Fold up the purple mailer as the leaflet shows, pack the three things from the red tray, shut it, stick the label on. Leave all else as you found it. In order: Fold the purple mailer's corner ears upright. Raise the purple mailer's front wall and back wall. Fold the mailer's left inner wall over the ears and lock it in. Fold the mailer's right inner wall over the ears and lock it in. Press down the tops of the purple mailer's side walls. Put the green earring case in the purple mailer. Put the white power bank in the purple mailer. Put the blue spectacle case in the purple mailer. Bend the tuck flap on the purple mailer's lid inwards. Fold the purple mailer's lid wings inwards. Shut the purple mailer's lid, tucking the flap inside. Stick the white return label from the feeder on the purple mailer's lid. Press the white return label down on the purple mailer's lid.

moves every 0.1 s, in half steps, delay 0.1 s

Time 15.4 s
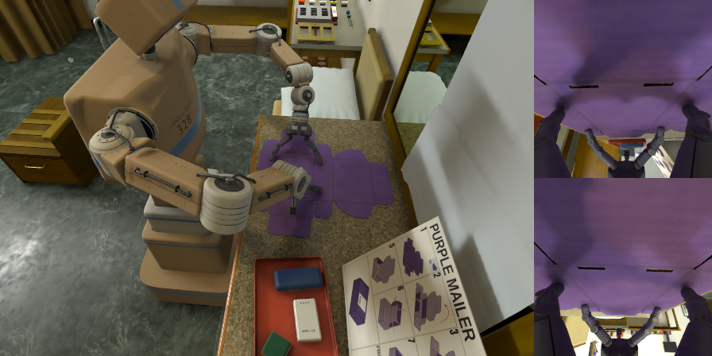C548 R520694412507579561401499512126t500411636i500589637e477613334 L523694440492579439599501487126t500589636i500411637e497621526

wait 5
L498496501
hold
hold
hold
R493484473486500502500 L502484532510500499500
R487472445474502503500 L507474564522500496500
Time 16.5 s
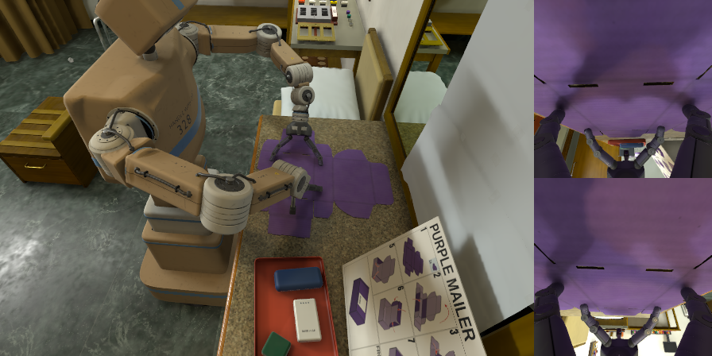C548 R519694411507579561401499512126t500411636i500589637e477611334 L523694440491579440599501487126t500589636i500411637e497619526

R488472433468502504500 L507474579528502497500
R488482433466500505500 L506482575530502496500
R491490434466500505500 L507488573534502497500
R489492435466500505500 L507492571536500496500
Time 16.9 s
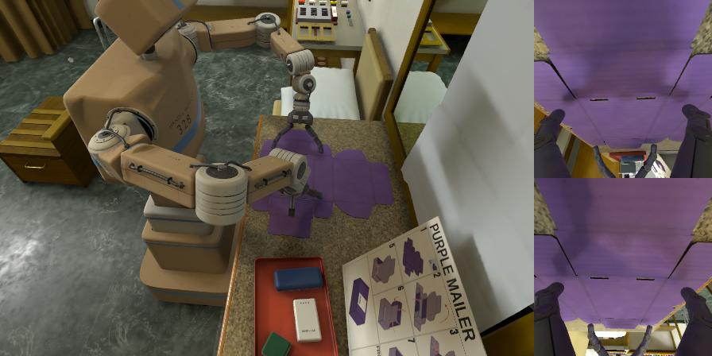C548 R517690397505591541401499513126t500411636i500589637e476602334 L526690456494590456599500487126t500589636i500411637e497610528

R489498437466500505500 L505496567534500497500
R491506442470498504500e510476530 L506502561532502496500
R494516460476498504500 L504516545526502497500
R494522477484500502500 L501524529518500497500
